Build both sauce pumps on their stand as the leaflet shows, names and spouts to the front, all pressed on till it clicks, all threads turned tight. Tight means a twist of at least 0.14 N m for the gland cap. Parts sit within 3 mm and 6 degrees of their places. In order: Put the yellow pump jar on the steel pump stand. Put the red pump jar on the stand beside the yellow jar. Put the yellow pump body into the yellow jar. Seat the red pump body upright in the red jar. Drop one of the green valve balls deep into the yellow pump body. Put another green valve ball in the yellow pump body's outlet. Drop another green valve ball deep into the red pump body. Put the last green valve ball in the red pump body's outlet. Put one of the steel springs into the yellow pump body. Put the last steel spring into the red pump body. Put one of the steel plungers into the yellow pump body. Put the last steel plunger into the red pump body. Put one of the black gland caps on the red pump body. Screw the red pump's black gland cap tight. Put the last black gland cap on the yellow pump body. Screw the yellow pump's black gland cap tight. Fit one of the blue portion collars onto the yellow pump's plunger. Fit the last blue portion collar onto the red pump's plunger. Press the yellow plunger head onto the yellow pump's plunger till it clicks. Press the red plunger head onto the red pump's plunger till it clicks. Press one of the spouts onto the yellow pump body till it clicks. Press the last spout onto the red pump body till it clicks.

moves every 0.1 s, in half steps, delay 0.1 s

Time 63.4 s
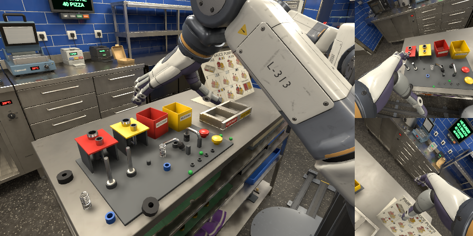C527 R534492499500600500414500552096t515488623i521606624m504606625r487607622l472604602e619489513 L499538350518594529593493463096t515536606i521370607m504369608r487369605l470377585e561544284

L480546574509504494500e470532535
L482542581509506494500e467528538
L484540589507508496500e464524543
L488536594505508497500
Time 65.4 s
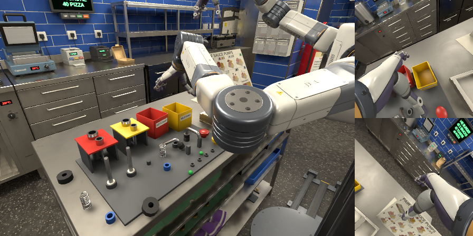C527 R534492499500600500414500552096t515488623i521606624m504606625r487607622l472604602e619489513 L500561431520597515574495433096t515536606i521370607m504369608r487369605l470377585e526536329

L503504526491506513500e489460522
L500504523491506513500e490462525
L499502519491504513500e493462519
L498502515492502510500e494470518
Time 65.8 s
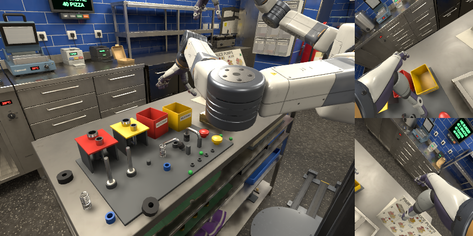C527 R534492499500600500414500552096t515488623i521606624m504606625r487607622l472604602e619490513 L501562437511599507571498430096t515536606i521370607m504369608r487369605l470377585e524528334

L496502509494502510500e496472516
L496502507494502510500e497476511
L495502505496502507500
L497500505495502505500e499484511
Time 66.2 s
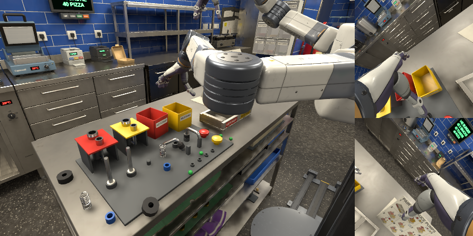C527 R534492499500600500414500552096t515488623i521606624m504606625r487607622l472604602e619490513 L500563439503600502570499429096t515536606i521370607m504369608r487369605l470377585e523522337

L497500503
L496500501499500502500
hold
L500500500
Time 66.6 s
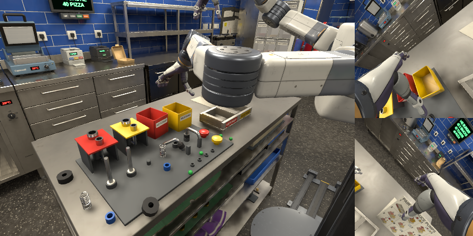C527 R534492499500600500414500552096t515488623i521606624m504606625r487607622l472604602e619489513 L499563439501600500570500428096t515536606i521370607m504369608r487369605l470377585e523520339

hold
hold
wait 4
L498518499499502502500t500493507i500512510m500512510r500512510l502505506e501500496
L497536497t501491508i500504503m500503502r500507506l501503504
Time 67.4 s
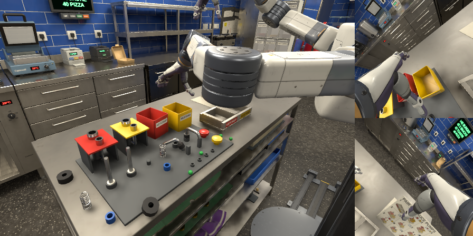C527 R534492499500600500414500552096t515488623i521606624m504606625r487607622l472604602e619489513 L499563439500600500570500428096t515536606i521370607m504369608r487369605l470377585e523520339

L497552497t500494504i500504502m500502501r500506505l501504504
L499554498t500498501i500505503m500505503r500504503l501504504
L500558500i500504503m500505504r500504503
L500556500t500499501i500503503m500505504
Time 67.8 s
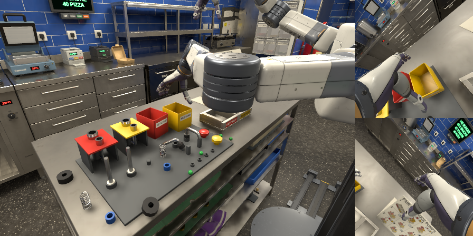C527 R534492499500600500414500552096t515488623i521606624m504606625r487607622l472604602e619490513 L499572439499600500569500428096t515529613i521377613m504375613r487378612l471382591e523523338

L500550500t500499501i500502502m500503502
L500542500t500498502
L500526500t500498501
Li500502501
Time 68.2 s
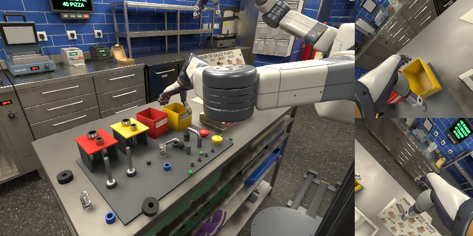C527 R534492499500600500414500552096t515488623i521606624m504606625r487607622l472604602e619489513 L499582439499600500569500428096t515527614i521381616m504381618r487381614l472384594e523528338

Lt500492503i500506502m500503501
Lt500497503i500506504m500506504r500506504l500506505
Lt500490507i500510507m500511507r500512507l500511509
Lt500492505m500510506r500512506l500511508
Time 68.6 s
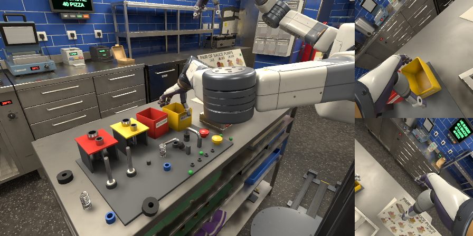C527 R534492499500600500414500552096t515488623i521606624m504606625r487607622l472604602e619490513 L499583439499600500569500428096t515521617i521386619m504384619r487382615l472386595e523529338

Lt500491504i500513504m500512503r500512504l500508505
Li500503501m500499500r500505501
Lt500486504i500505501m500499499
Lt501477506i500507503m500500499
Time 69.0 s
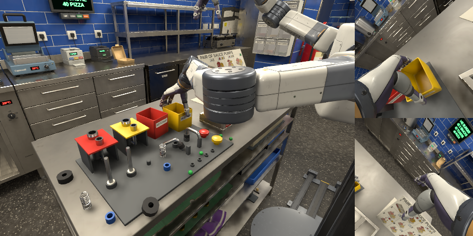C527 R534492499500600500414500552096t515488623i521606624m504606625r487607622l472604602e619490513 L499583439499600500569500428096t515517621i521394623m504396625r488396622l472398603e523529338

Lt501476505i499512504m500504501r500504501
Li499515504r500506502
Lt501479504i499517505m500503501
Lt500479504
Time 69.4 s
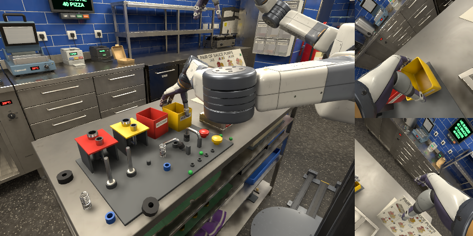C527 R534492499500600500414500552096t515488623i521606624m504606625r487607622l472604602e619490513 L499583439499600500569500428096t515512623i521391623m504394625r487395621l472398603e523529338

Li500514504
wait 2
L501476502e499484502
L507448502e498472501
Re500500500 L526420512e498460507
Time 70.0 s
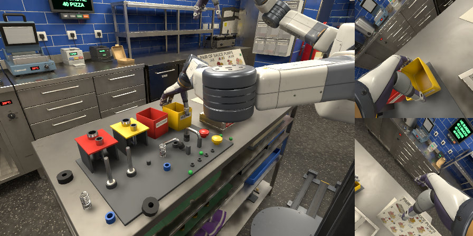C527 R534492499500600500414500552096t515488623i521606624m504606625r487607622l472604602e619489513 L499580439499600500569500428096t515512623i521393623m504394625r487395622l472398603e523528338

L554414523e494462518
L589430538e494470539
L617458550e494478553
L630482554t499480504r501505501e495486574
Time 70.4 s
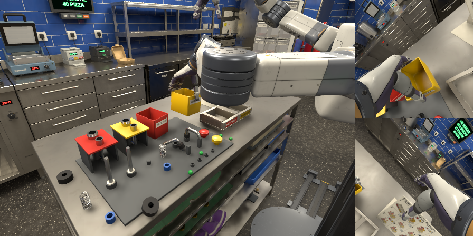C527 R534492499500600500414500552096t515488623i521606624m504606625r487607622l472604602e619489513 L515565446499600500569500428096t515512623i521392623m504394625r487395622l472398603e522520345

L633490558e498484585
L633492558500502500500
L635492557
L635490557
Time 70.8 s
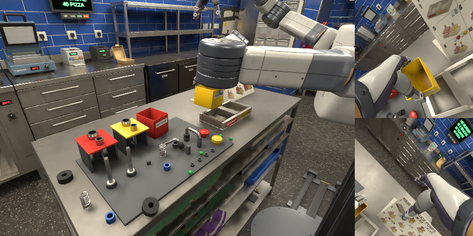C527 R534492499500600500414500552096t515488623i521606624m504606625r487607622l472604602e619490513 L538564456499600500569501427096t515512623i521393623m504394625r487395622l472398603e522518358

L630494554
L614504548499502498500e530494604
L596514541e532498591
L559530526
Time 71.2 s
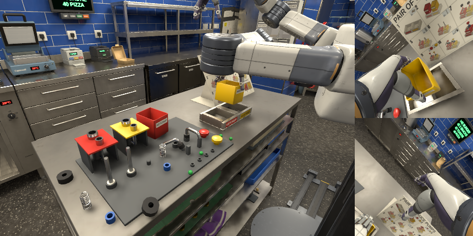C527 R534492499500600500414500552096t515488623i521606624m504606625r487607622l472604602e619489513 L565564467499600500568500427096t515512623i521393623m504394625r487395622l472398603e528516385

L530540513
L509530504t499481504i499513504r501506501
hold
hold
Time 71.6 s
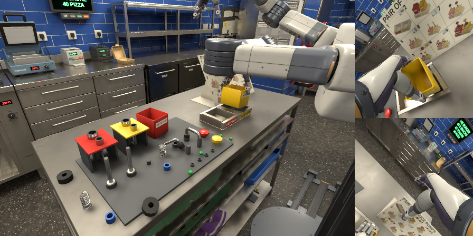C527 R534492499500600500414500552096t515488623i521606624m504606625r487607622l472604602e619489513 L569569469500600500568500427096t515513623i521392623m504394625r487395622l472398603e530519389

L500500500
hold
hold
hold
hold
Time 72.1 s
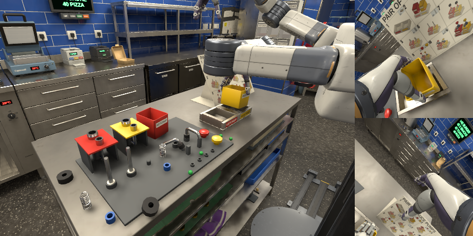C527 R534492499500600500414500552096t515488623i521606624m504606625r487607622l472604602e619489513 L569570469500600500568500427096t515513623i521392623m504395625r487396622l472398603e530520389

hold
L499498496506500500500
L500498492519500501500
L501502489524502504500
L503506489520502507500
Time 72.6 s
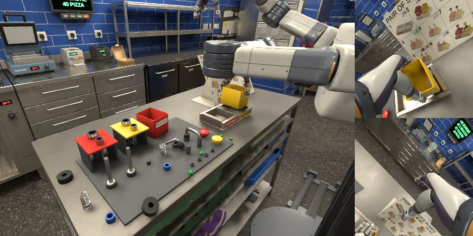C527 R534492499500600500414500552096t515488623i521606624m504606625r487607622l472604602e619489513 L569569468499600508568506427096t515513623i521392623m504395625r487396622l472398603e529521387

L504510493512500507500
L503512497
L502510501t500482504i498513503m501503500
L502510499
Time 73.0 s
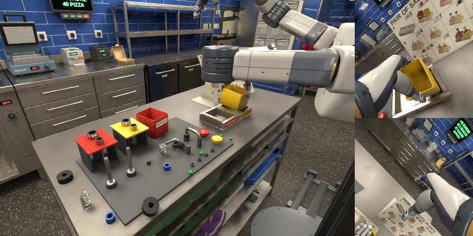C527 R534492499500600500414500552096t515488623i521606624m504606625r487607622l472604602e619489513 L570571467495599515567514427096t515513623i521392623m504395625r487396622l472398603e528523384

L503508497
L505504495
L505502495498500499500
L500504500495500495500e500494500
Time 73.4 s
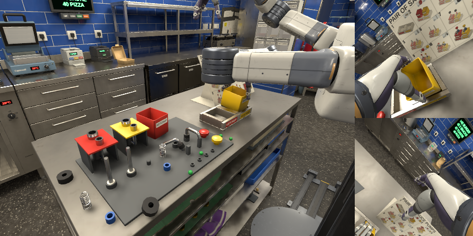C527 R534492499500600500414500552096t515488623i521606624m504606625r487607622l472604602e619489513 L570573466496599515567514427096t515513623i521394623m504395624r487396622l472398603e528524384

L495504505492500492500
L492506508489500490500
L492508508492500492500
L494508508494500493500
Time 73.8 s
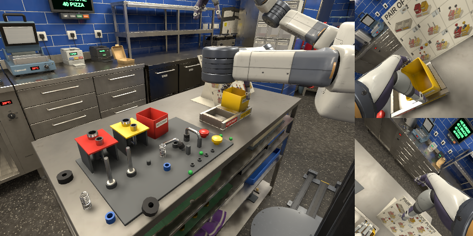C527 R534492499500600500414500552096t515488623i521606624m504606625r487607622l472604602e619489513 L570574467501600509568506427096t515513623i521394623m504395624r487396622l472398603e528524385

L495508505495500495500r501507502
hold
hold
Lr501505501
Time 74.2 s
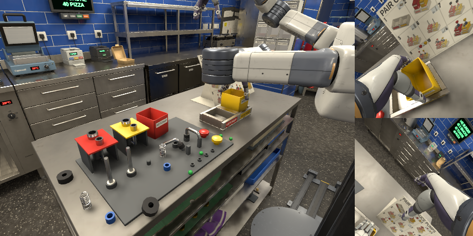C527 R534492499500600500414500552096t515488623i521606624m504606625r487607622l472604602e619489513 L569576468504600506568502427096t515513623i520394623m504395624r487396622l472398603e528525385

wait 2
L500508500
L500518500499502502500
L500524500497502503500
L502526499495502503500
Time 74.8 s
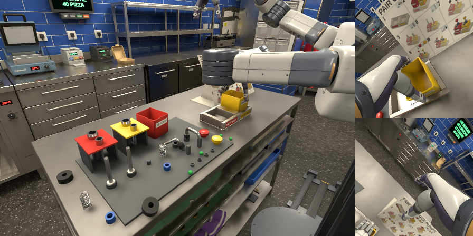C527 R534492499500600500414500552096t515488623i521606624m504606625r487607622l472604602e619489513 L569578468503600505567502426096t515513623i520394623m504395624r487396622l472398603e528525385

L500518500
L501508502t499484504i500510503m500503501
Lt500493502i500504501m500501500r500502501
Lt501500500i500499500m500499500r500499500
Lt500502499i500497499m500497500r500497499l500497498
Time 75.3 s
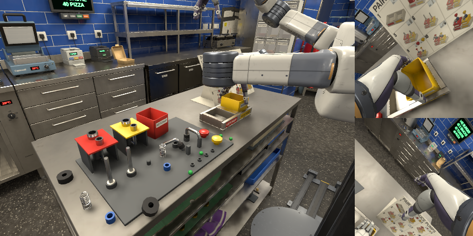C527 R534492499500600500414500552096t515488623i521606624m504606625r487607622l472604602e619489513 L569581468502600503567502426096t515514622i521393623m504395625r487396622l472398603e529527386

Lt500504498i500496498m500495499r500495498l500495497
Lt498509494i500492494m500489494r500490494l500491494
Lt500506496m500491495
Li500497498m500495497r500494496l500495496
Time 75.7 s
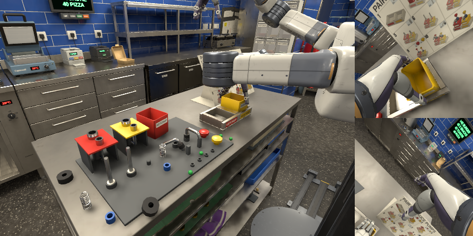C527 R534492499500600500414500552096t515488623i521606624m504606625r487607622l472604602e619489513 L569581468502600503567502426096t515519620i521388621m504389623r487390620l472393600e529527386

Lt503500500
Li500501501l500498499
hold
Lt498500500
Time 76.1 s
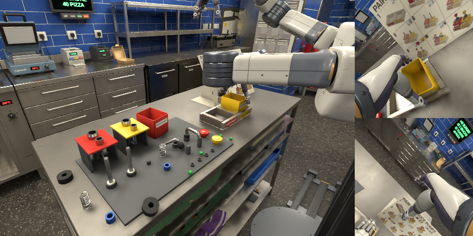C527 R534492499500600500414500552096t515488623i521606624m504606625r487607622l472604602e619489513 L569581468502600503567502426096t517522618i521385619m504384620r487384616l472387596e529527386

hold
hold
L498478499
L493456496t500501499i500497498m500498498r500497498l500498498e497470495
L472454487500498500500t498502498e490464478
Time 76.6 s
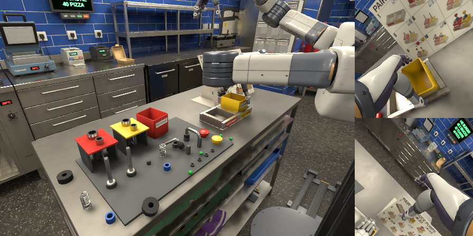C527 R534492499500600500414500552096t515488623i521606624m504606625r487607622l472604602e619489513 L569580468502600503567501426096t515522618i521385618m504384620r487384616l472387596e529526386

L446472475498496501500r500498499
L413486459498496501500t500502499
L389490449498494501500
L377494442500494500500
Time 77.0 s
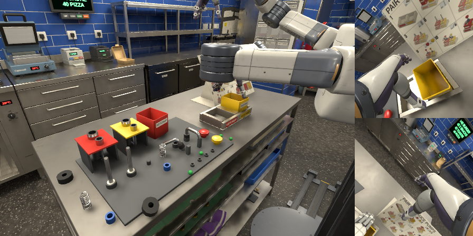C527 R534492499500600500414500552096t515488623i521606624m504606625r487607622l472604602e619490513 L559573464501600503568501427096t514524616i521382617m504382618r487381614l472385594e525521377

L374496440500494500500t501500500e487496390
L370496439498494501500e493490396
L371494443498494501500e499492409
L373494443498492501500e505496416
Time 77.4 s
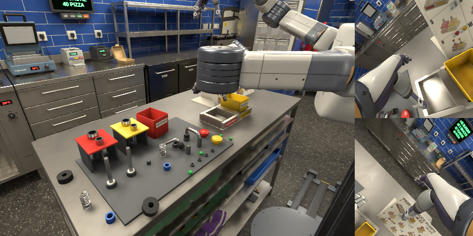C527 R534492499500600500414500552096t515488623i521606624m504606625r487607622l472604602e619489513 L530572450501600502572501430096t515524616i521382617m504382618r487381614l472385594e522520350

L372494441499492502500e507496424
L372494439499492502500e508496438
L371494441
L371494441500494500500
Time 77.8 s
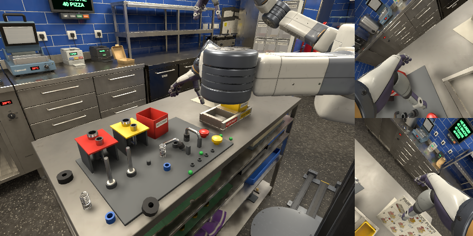C527 R534492499500600500414500552096t515488623i521606624m504606625r487607622l472604602e619490513 L508571440500600501575500433096t515524616i521382617m504382618r487381614l472385594e523520340

L373496443498492501500
L387494447
L406498457499496502500e503500489
L434512470501496502500e502500493
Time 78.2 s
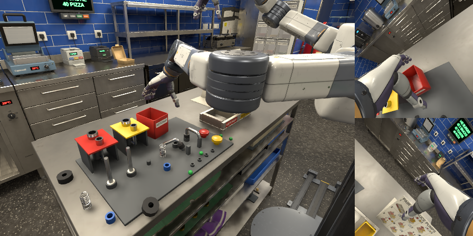C527 R534492499500600500414500552096t515488623i521606624m504606625r487607622l472604602e619490513 L483570429501600500577499437096t515524616i521382617m504382618r487381614l472385594e524521333

L462524483
L486520493
hold
L500500500
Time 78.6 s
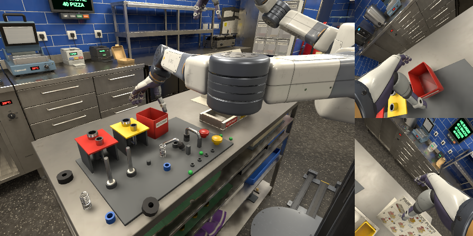C527 R534492499500600500414500552096t515488623i521606624m504606625r487607622l472604602e619489513 L473573424500600500578500438096t515524616i521382617m504382618r487381614l472385594e524521332

hold
hold
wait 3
L502522501500498500500
L502542501
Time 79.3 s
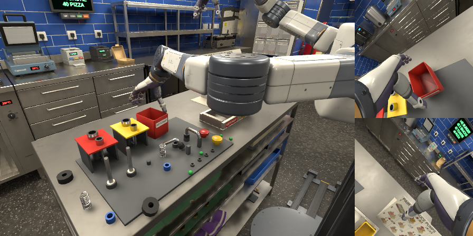C527 R534492499500600500414500552096t515488623i521606624m504606625r487607622l472604602e619489513 L473573424500600500578500438096t515524616i521382617m504382618r487381614l472385594e524521332

L502554501
L501548502
L500530500
hold
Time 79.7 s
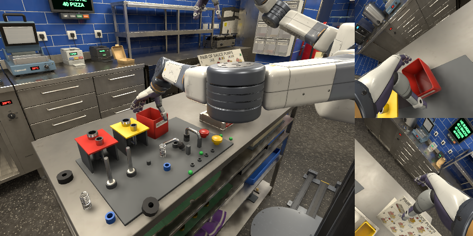C527 R534492499500600500414500552096t515488623i521606624m504606625r487607622l472604602e619489513 L473583425500600500579500439096t515524616i521382617m504382618r487381614l472385594e524526333

hold
Lt500498502i500505504m500505504r500506504l500504504
Lt500488507i500511507m500511507r500512507l500510508
Li500513507m500512506r500512506l500511508
Li500514505m500513503r500512503l500509506
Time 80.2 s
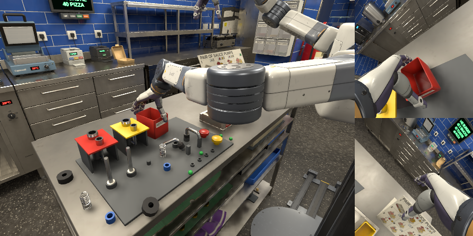C527 R534492499500600500414500552096t515488623i521606624m504606625r487607622l472604602e619489513 L473583424500600500579500439096t515521619i521386620m504386622r487387618l472389598e524526333

Li500502501m500499500r500505501
Lt500487504i500504502m500498500
Lt500477505i500507502m499500500r500499500
Lt500474506i500513504m500504501r500502501
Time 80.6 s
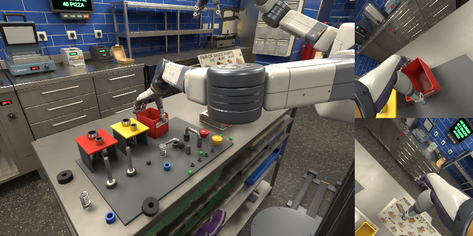C527 R534492499500600500414500552096t515488623i521606624m504606625r487607622l472604602e619489513 L473583424500600500579500439096t515516622i521390622m504393624r487395621l472398603e524526333

Li499515504m500504500r500505501
Lt500480504r501507502
hold
hold
L502476501
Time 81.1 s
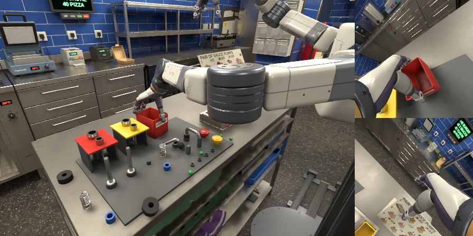C527 R534492499500600500414500552096t515488623i521606624m504606625r487607622l472604602e619489513 L473583424500600500579500439096t515512623i521392623m504394624r487395621l472398604e524526333

L509452504
L537436513501502502500
L570442523500504500500e500472494
L602454533500506500500e500476500
